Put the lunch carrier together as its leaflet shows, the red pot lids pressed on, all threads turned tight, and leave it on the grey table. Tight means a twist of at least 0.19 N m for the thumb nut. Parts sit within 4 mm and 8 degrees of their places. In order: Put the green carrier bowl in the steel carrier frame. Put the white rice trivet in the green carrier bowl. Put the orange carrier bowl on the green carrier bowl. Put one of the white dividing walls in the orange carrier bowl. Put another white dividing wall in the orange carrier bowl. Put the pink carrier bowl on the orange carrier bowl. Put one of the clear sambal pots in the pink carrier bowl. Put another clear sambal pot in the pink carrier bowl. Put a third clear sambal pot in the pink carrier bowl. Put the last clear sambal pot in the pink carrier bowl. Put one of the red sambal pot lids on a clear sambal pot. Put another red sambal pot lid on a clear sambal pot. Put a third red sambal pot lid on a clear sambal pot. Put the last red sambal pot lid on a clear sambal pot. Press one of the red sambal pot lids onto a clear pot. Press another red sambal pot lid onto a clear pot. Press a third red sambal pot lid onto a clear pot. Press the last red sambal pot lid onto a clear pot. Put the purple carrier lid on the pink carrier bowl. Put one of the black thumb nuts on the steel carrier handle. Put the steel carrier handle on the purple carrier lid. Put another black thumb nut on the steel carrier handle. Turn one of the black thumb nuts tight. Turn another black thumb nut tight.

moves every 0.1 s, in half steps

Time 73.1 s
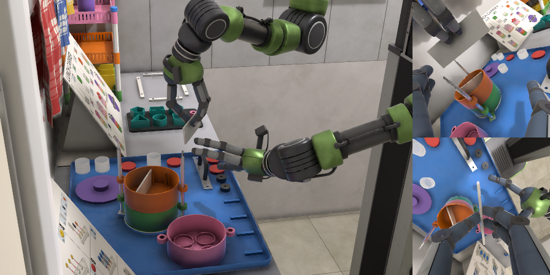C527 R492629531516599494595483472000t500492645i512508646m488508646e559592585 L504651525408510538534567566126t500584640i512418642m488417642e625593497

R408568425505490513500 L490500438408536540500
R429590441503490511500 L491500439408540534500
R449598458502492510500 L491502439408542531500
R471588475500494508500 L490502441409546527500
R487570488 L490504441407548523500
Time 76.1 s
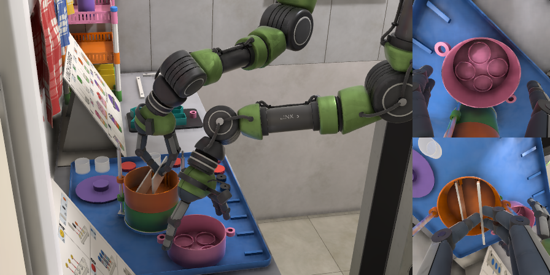C527 R475654517506600499598494479000t500492645i512508646m488508646e550587575 L497676489500600500429500430126t500584640i512417641m488417641e593596496

R501514501 L503528500
hold
hold
Ri500489495
hold
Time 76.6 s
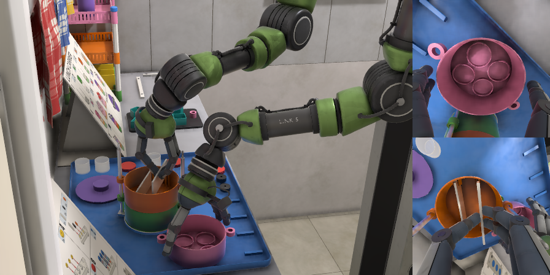C527 R475655517506600499598494479000t500492645i512508646m488508646e549587575 L497679489500600500429500430126t500584640i512417641m488417641e592596496

hold
R501502501
R503504503500500503500
R503510503
R503518503
R501530501
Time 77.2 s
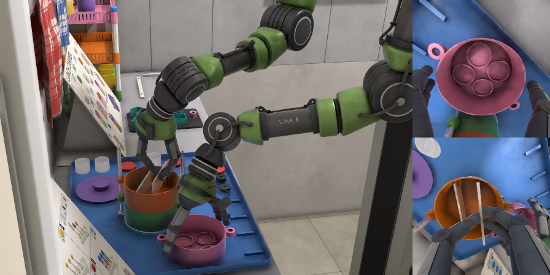C527 R475657517505600499598495479000t500492645i512508646m488508646e550587575 L497679489500600500429500430126t500584640i512417641m488417641e592596496

R501538501
R501538501
R501532501
R501520501
hold
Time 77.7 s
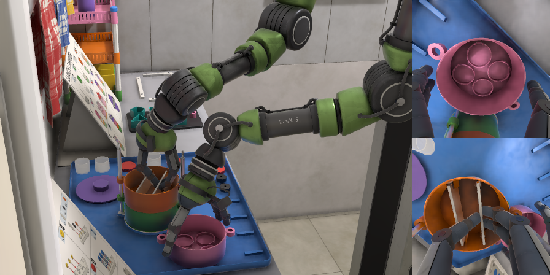C527 R475664517505600499598495479000t500492645i512508646m488508646e549586574 L497679489500600500429500430126t500584640i512417641m488417641e592596496

hold
hold
Rt500508497i500492497m500493498 Lt500496502i500504502m500504502
Rt500503499i500497499m500498499 Lt500488505i500512505m500512505
Rt500499500i500501500m500501500 Lt500489505
Rt500498500i500502500m500502500 Lt500492503i500509503m500509503
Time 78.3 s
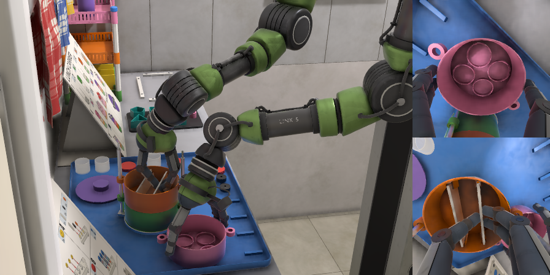C527 R475664517505600499598495479001t500491645i512509647m488509646e549586574 L497679489500600500429500430126t500575644i512426645m488426645e592596496

Rt500497500i500503500m500503500 Lt500492501i500508501m500508501
Rt500496500i500504500m500504500 Lt500498501i500507501m500507501
R501500501i500503500m500503500 Lt500496502i500503501m500503501
Rt500497500 Lt500491503i500504502m500504502
R501496501i500501500m500501500 L501496501t500487504i500506503m500506503
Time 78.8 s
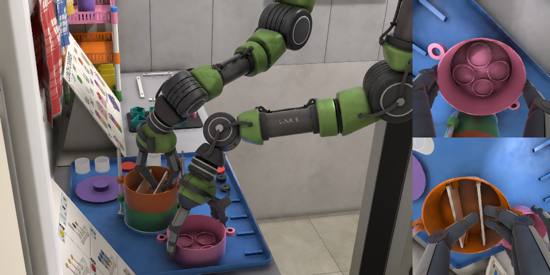C527 R475664517505600499598495479010t500487645i512513646m488513646e549586574 L497679489500600500429500430125t500572645i512430646m488430646e592596496

R501484501t500498500i500501500m500501500 L501480501i500508503m500508503
R501466501500502500500 L500458503t500491503i500509503m500509503
R500442506501504501500 L500426503500504500500i500510503m500510503
R496420513503506500500 L500398506499508499500
R485400527504512501500 L497372506499512499500
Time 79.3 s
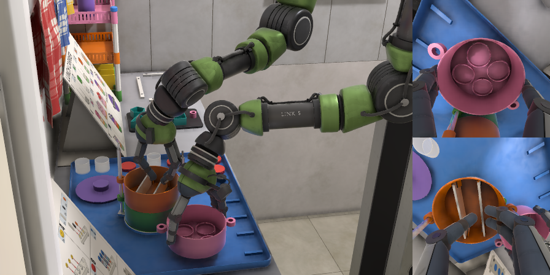C527 R475657517505600499597495477013t500485645i512514647m488514646e550587575 L497670489500600500428500431124t500571645i512430647m488430647e594596495

R475388545506520500500 L493356510500516500500
R460384566508528500500 L489346514500518500500
R448386585508534500500 L485344519500520500500
R438392601511538500500 L477344528500520500500
R434398611511540500500 L470348538501520499500
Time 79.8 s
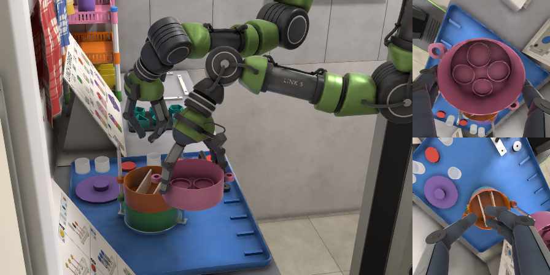C527 R468637528505600502593497462013t500485645i512514647m488514646e546587577 L495644491499600500421499438124t500571645i512430647m488430647e594596495

R430404618511542500500 L459358549501520499500
R429408620511542500500 L448372561500520500500
R429414620511540500500 L433400574500520500500
R430418615513538501500 L423434585500520500500
R438428604511534500500 L421484587500520500500
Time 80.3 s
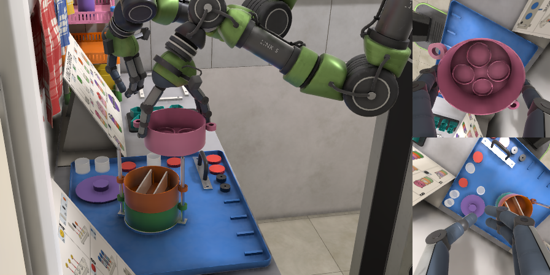C527 R452618553506599508577500436013t500485645i512514647m488514646e535582579 L483618503500600500413500451124t500571645i512430647m488430647e578594499

R449442587510528501500 L426528584500520500500
R468460558506518500500 L440568570500518500500
R485478530504510501500 L455588554501516501500
R498490511 L473590535501512501500
L488578519501510501500
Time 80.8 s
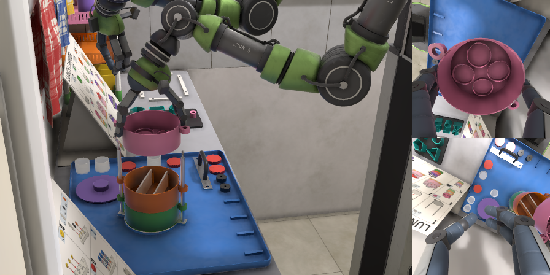C527 R445610564508599512568503427013t500485645i512514647m488514646e529579580 L471629517500600500408500462124t500571645i512430647m488430647e569591503

L496552507
R501498499500500500500
hold
hold
hold
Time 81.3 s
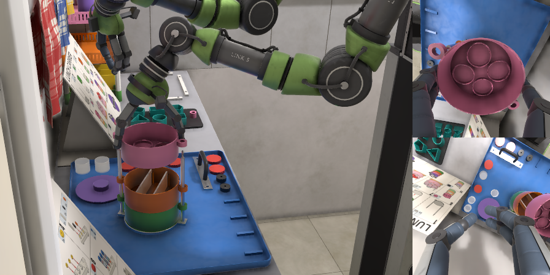C527 R445610564508599512568503427013t500485645i512514647m488514646e529579580 L470635518500600500407500464124t500571645i512430647m488430647e570591503

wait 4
R504498498
hold
hold
L504504498
L504512498
L504522498
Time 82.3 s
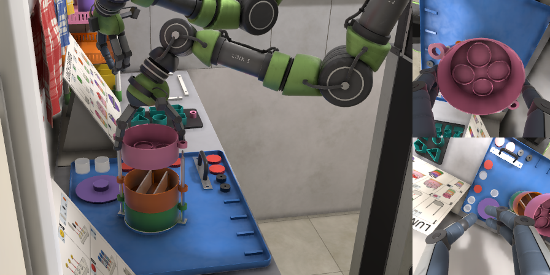C527 R445610564508599512568503427013t500485645i512514647m488514646e529579580 L470637517500600500407500464124t500571645i512430647m488430647e570591503

L503528500501500501500
L503532500t500490503i500508502m500508502
L503532500
L503532500
L501534501
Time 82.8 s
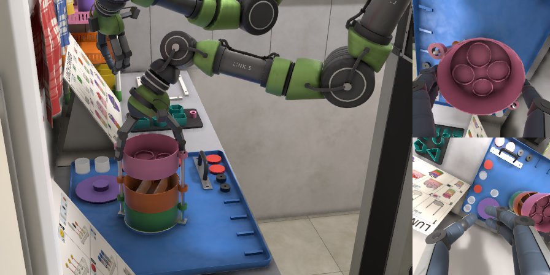C527 R445610564508599512568503427013t500485645i512514647m488514646e529579580 L470643517500600501407500464124t500571645i512430647m488430646e571592502

L501538501
L501542501
L503540500
L501534499
hold
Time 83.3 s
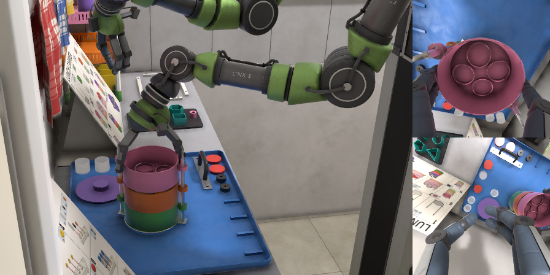C527 R445610564508599512568503427013t500485645i512514647m488514646e529579580 L470651517500600501407500464124t500571645i512430647m488430646e571592502

L503510500
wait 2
Lt500492503i500506502m500506502
L501498501t500498501i500502501m500502501
L500496500t500501500i500499500m500499500
L500492500t500502500i500498500m500498500
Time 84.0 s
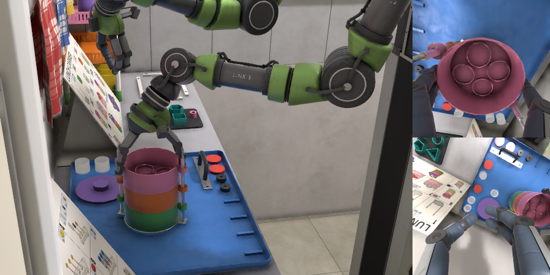C527 R445610564508599512568503427013t500485645i512514647m488514646e529579580 L470652517499600501407500464126t500573645i512429646m488429646e571592502

L501480499t500503500i500497500m500497500
L503462500t500504499i500496499m500496499
L507438496500498500500t500505498i500494498m500494498
L514418491i500496498
L526400478499494499500m500497499
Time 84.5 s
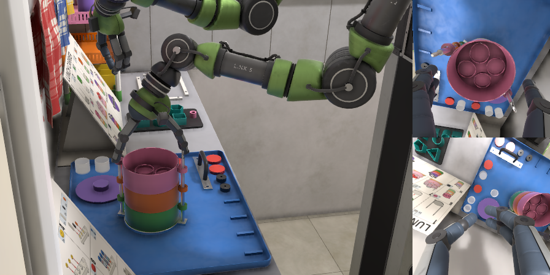C527 R445610564508599512568503427013t500485645i512514647m488514646e529579580 L471642517499600501407500463126t500579643i512422645m488422645e572592502

L540392466499492499500
L559392451499490499500
L574396438500488500500
L587400428500488500500
L594406421499486499500
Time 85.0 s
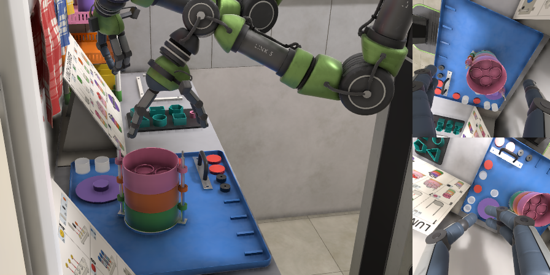C527 R445610564508599512568503427013t500485645i512514647m488514646e529579580 L481623508499600501409499458126t500579643i512422644m488421644e579594499

L598412416499486499500
L599416415499486499500
L599420415499486499500
L595426419500486497500
L587436428500488497500
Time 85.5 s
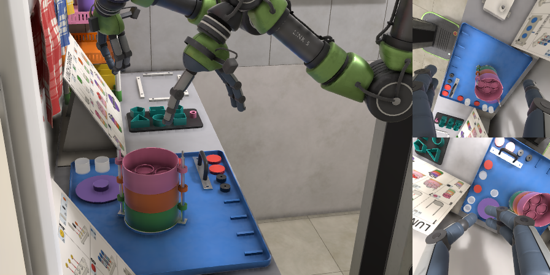C527 R445610564508599512568503427013t500485645i512514647m488514646e529579580 L500607491499600500414499449126t500579643i512422644m488421644e590596496

L573448440499490499500
L550466459499494499500
hold
hold
hold
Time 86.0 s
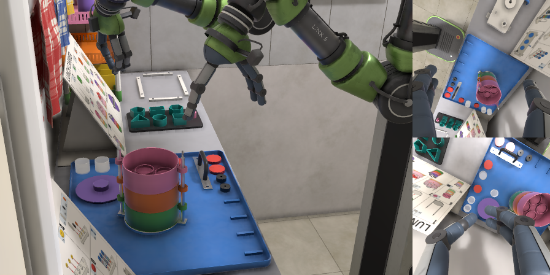C527 R445610564508599512568504427013t500485645i512514647m488514646e529579580 L509600483500600500416500446126t500579643i512422644m488421644e594596495

hold
hold
hold
Rt500495500i500503500m500493498
hold
Rt500495500i500503499m500493497
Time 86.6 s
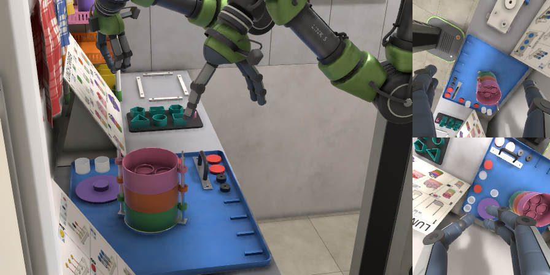C527 R446610564508599512568504427015t500481645i512516646m488509645e529579580 L509600483500600500416500446126t500579643i512422644m488421644e594596495

Rt500494500i500503499m500494497
Rt500494500i500504500m500494497
Rt500494500i500505500m500494497
Rt500495501i500505501m500494497
Ri500505501m500494497
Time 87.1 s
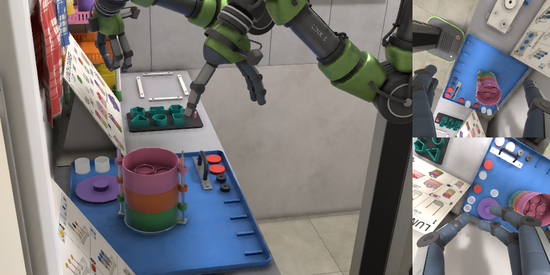C527 R445610564508599512568504427022t500472646i512522646m488500640e529579580 L509600483500600500416500446126t500579643i512422644m488421644e593596495

Rt500498500i500505500m500494496
Ri500505500m500494496
Ri500505500m500494496
Rm500494496
Rm500495496
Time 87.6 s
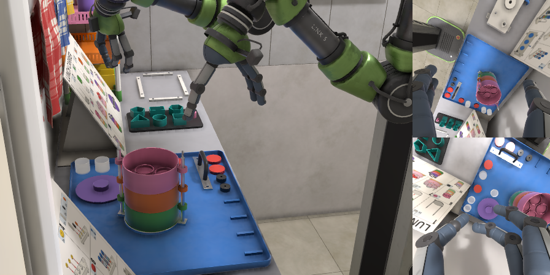C527 R445610564508599512568504427022t500471645i512528647m488491635e529579580 L509600483500600500416500446126t500579643i512422644m488421644e593596495

Rm500495496
Ri500501500m500495496
R501504501m500495496 L503504500
R501514501m500495496e497512500 L503512500e497514500
R501526501m500495495e497526500 L501526501e497528500
